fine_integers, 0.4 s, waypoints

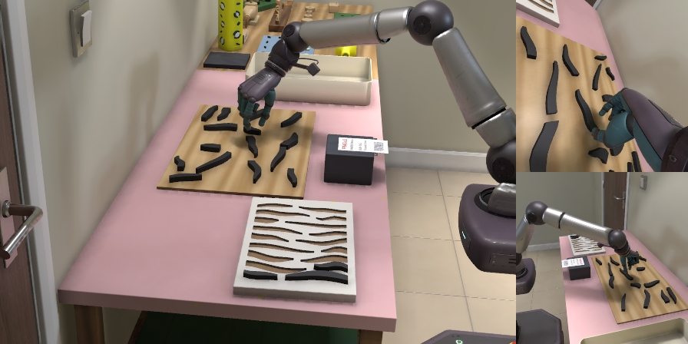R 652 -211 64, 12 -10 -99, 67 74 0, 15, tips 15 26 124, 15 68 126, 6 44 74, -10 40 66, -21 39 59. Base. Camera 428 1575 774, 11 -90 -42, -99 -13 2
65223,-21079,6411,10838,27912,-836,1506,1517,2562,12437,1506,6780,12568,632,4355,7387,-992,4038,6570,-2126,3908,5933,0,0,0

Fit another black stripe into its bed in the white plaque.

67220,-28022,4721,9656,28165,-807,1585,1526,2496,12448,1478,6813,12571,626,4362,7407,-995,4039,6583,-2110,3921,5957,-5,-2,0
